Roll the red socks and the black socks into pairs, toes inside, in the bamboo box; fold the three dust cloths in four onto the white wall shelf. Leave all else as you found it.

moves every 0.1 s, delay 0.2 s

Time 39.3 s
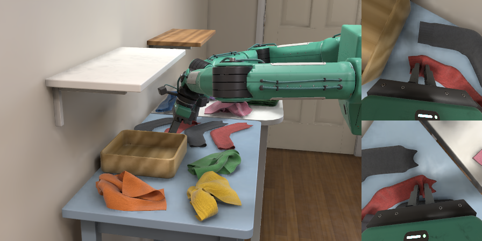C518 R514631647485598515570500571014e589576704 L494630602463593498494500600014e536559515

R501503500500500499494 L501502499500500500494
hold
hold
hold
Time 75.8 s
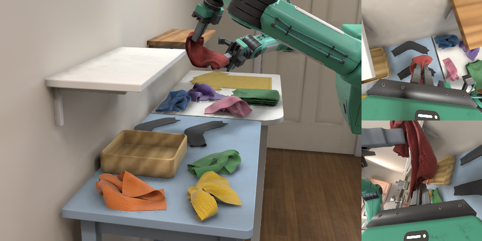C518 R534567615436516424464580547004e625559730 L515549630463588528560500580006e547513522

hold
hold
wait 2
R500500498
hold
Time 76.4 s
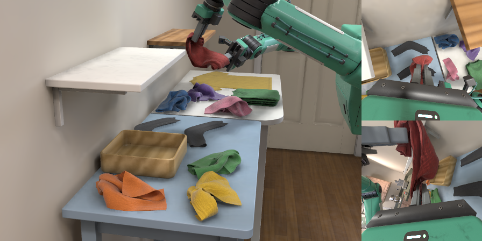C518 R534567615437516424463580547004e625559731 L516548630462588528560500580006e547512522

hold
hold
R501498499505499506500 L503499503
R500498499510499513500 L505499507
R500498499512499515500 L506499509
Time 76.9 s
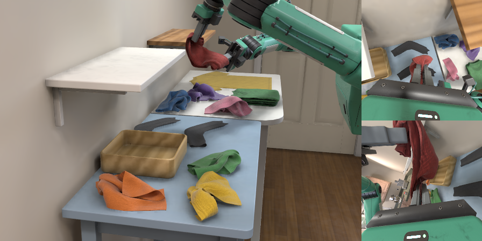C518 R534568615437516424463580548004e625558730 L516548630462588528560500580006e547512523

R500498499512498515500 L505500508
R500497499512498515500 L505500507
R499497499512498515500 L505499507
R500497499512499515500 L505499507
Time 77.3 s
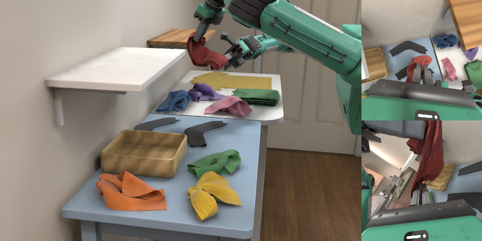C518 R533567615435514425446560558004e625559730 L517549634462588528560500580006e547512527

R500497499512499515500 L505499507
R500498499512498515500 L505499506
R500497499512498515500 L504499505
R500497499512499515500 L503499504
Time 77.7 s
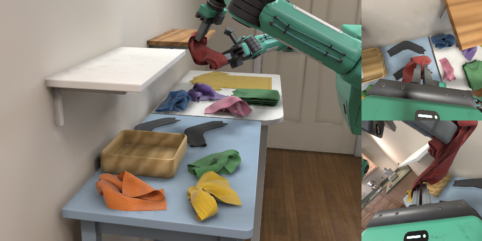C518 R533566615434512426432533566004e625559730 L519549638462588528560500580006e548512530

R500497498512499514500 L503500503
R501497498513499515500e498493499 L503500502
R501496498513498515500
R501496498512498515500 L502499500500501499500
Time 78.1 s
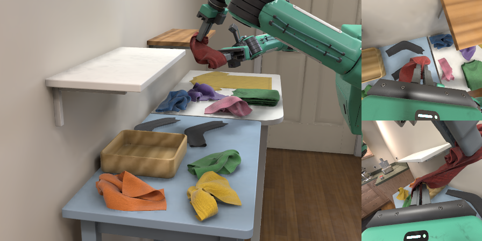C518 R532565615433511427427506568004e625557730 L520549640462588528560500580006e548512532

R500496498512499515500 L502499500499501498500
R500497499512499515500 L502500499498502498500
R501497499512499514500 L502499499498502498500
R501497498512499514500 L502499499499501498500
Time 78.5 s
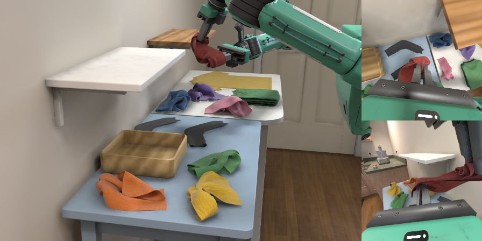C518 R532564615432509427427481566004e624556730 L521549640465589527561500579006e548513533

R501496497513499515500 L502499499499501498500
R501496498513499515500 L502500499499502498500
R501496498512499515500 L502500499498502498500
R501497498512499515500
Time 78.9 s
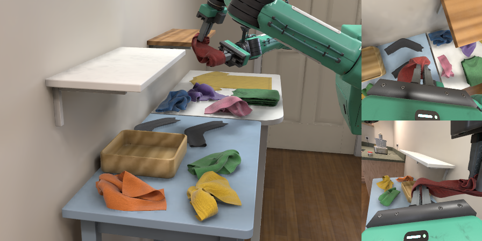C518 R532563615432507427433455559004e624556730 L521549640468591526563500578006e548514534

R502497498512499515500 L502499499499501498500
R502496498512499514500 L502499499499502498500
R501496497512499515500 L501499499498502498500
R501496497512499515500 L501499499498502498500
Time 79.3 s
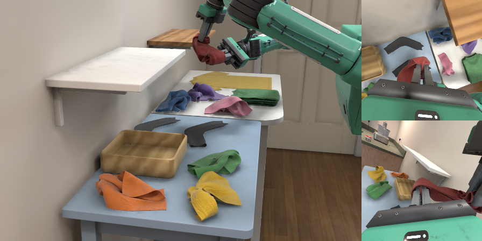C518 R532562615431505427445432548004e624556730 L522549640471593525565500576006e548514535

R502497498512499514500
R502497498508499509500 L501500499499501499500
L501499498
hold
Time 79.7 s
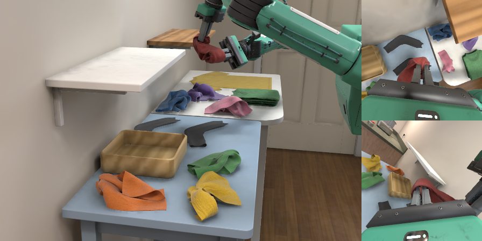C518 R532561615432503427460415534004e624555730 L522550640474594523567500575006e548515537

hold
hold
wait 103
R501499498505500506500 L501499497e501498500
R501498498510500512500 L501500495500499499500
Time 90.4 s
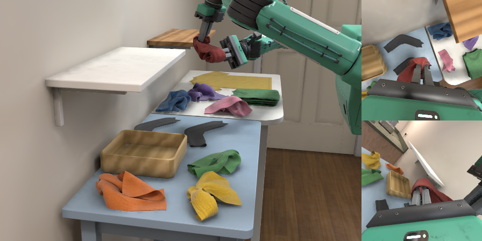C518 R532561614432503427460415534004e624555730 L522550640475594522567500574006e548515537

R501498498512500514500 L500499494
R501498498513499514500 L500499495500499499500
R501498498513499515500 L501500495499499499500
R501497498512500515500 L501500494499499499500
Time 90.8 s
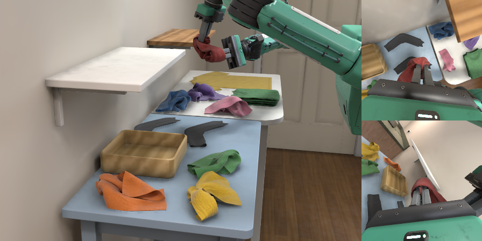C518 R532560614432502427480404517004e624555730 L522550638476595521566500575006e548514536

R501497498512500515500 L501499494499499499500
R501498497512500514500 L501499493
R501498498512500514500 L500499493499499499500
R501498498512499514500 L500499494
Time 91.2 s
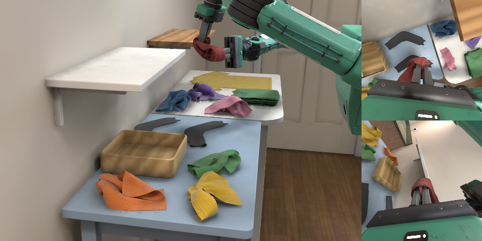C518 R532560614432499427501400500004e624554730 L522550636477595520565500576006e548514535

R501498498513499515500 L501500494499499499500
R502498498512500514500 L501500493
R502498497512500514500 L501500493500499499500
R502498497512500514500 L501499493500499499500
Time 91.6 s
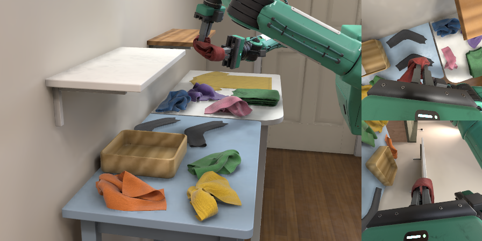C518 R533559614433498426519403485004e624554730 L522550634478596518564500577006e548514533

R502498497512500515500 L501499493499499499500
R502498498512500515500 L502500494499500499500
R502498498512499515500 L502500494499500499500
R502497497512499514500e499497500 L501500493499499499500
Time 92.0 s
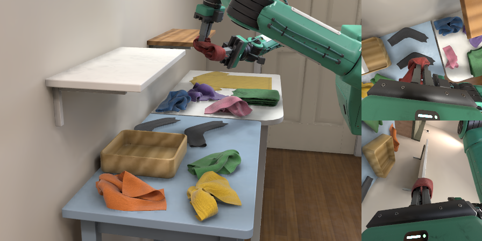C518 R533559613434497425542415467004e624553730 L522550631480597517564500577006e547514532

R502498497512500514500 L501499492499499499500
R502498496512500515500 L501500492499499499500
R503499497512500515500 L501500492500499499500
R502499498512500515500 L501500493500499499500
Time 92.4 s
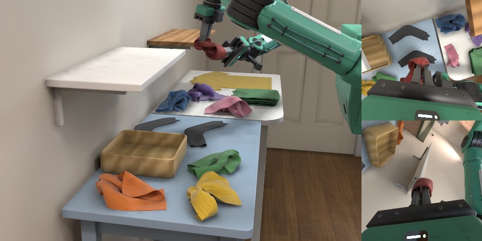C518 R533559613435496424558433454004e623552730 L522551629482597515563500578006e547514530

R502498497512500514500 L502500493499499499500
R503498496512500514500 L502500493499499499500
R503498497512500515500 L502500493499499499500
R503499497511499515500 L502500493499499499500
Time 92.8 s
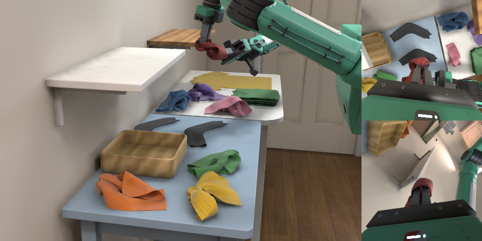C518 R534559612436495423569452446004e623551729 L523551627483598514562500579006e547514529

R503499497511499515500 L503500494499499499500
R503499497512500515500 L504500494
R503499496512500515500e498495499 L505500494499499499500
R503499496512500514500 L504500494
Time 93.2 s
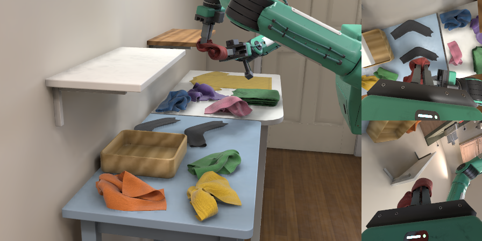C518 R535559612438494422577478440004e623552730 L524552624484598512561500579006e546514527

R503499497511500515500 L504501495499500499500
R503499497511500515500 L504501495499499499500
R503500497511500515500 L504502495e500499499
R504499496512499515500 L504501495500499499500e500499498
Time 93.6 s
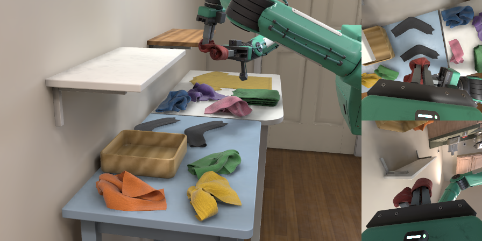C518 R535559611440494421579508439004e623550729 L525552622486599510560500580006e546515526

R504499496512499515500 L505501495500499498500
R503499496511500515500 L505501495499499499500
R503500496511500515500 L504502495499499499500
R504500496511499514500 L504501495
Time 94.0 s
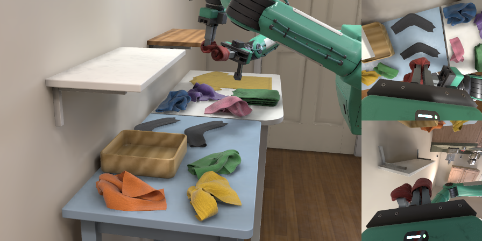C518 R536559610442494419575535444004e623550729 L527553621488599509559500581006e546514525

R503499497507499509500 L503501496
L502500498500500500500
hold
R502499498
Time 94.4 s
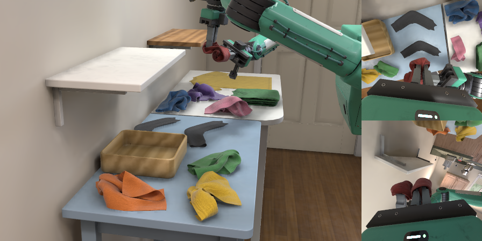C518 R537559610443494418571547448004e623550729 L528553620489599508559500581006e546514524

hold
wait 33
L500499499500500500516
L499499500500500500539
L498498500
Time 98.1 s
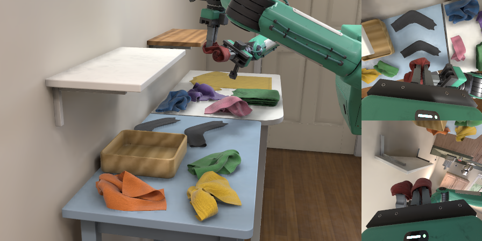C518 R537559610443494418571547447004e623550729 L528553620489599508559500581014e546514524

L499496500500500500515
L499491499
L498486498500500501504
L497481496
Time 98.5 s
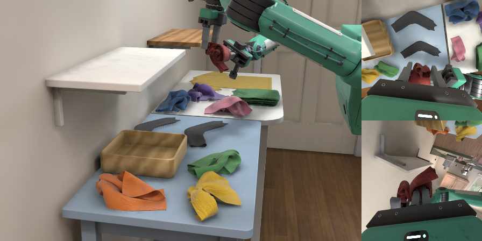C518 R537559610443494418571547448004e623550729 L527553620489599508559500581051e546514525

L498478495500500500505
L498480495
R501499498501500502500 L499486495500501500500
R502499498504500506500e498496499 L500492495502507501500e500498495
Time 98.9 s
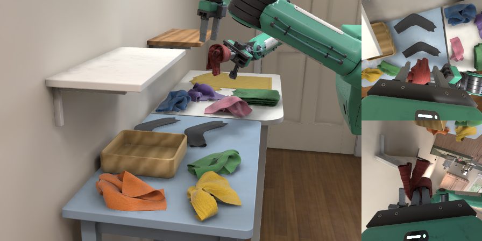C518 R537559610443494418571547448004e623550729 L526545619489599508559500581060e548511526

R502500497507500511500 L500496496503513501504
R503500496509500513500 L501498495504515501500
R502501497510500513500 L502500495504516500500
R503501498510500513500 L501500495504517500500
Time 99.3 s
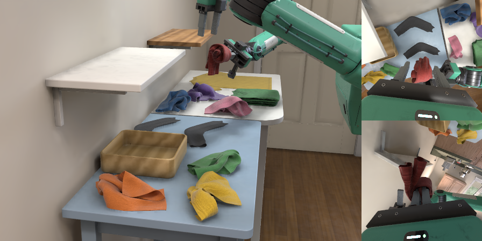C518 R537560610444494417564560452004e623549729 L525542618489599513570498571064e547512522

R503501498510500513500 L502499495504517501504
R503500497509500513500e498497499 L503500494503516501500
R503500497509500514500 L503500493503516501500
R502501497509500514500 L503500493504517501500
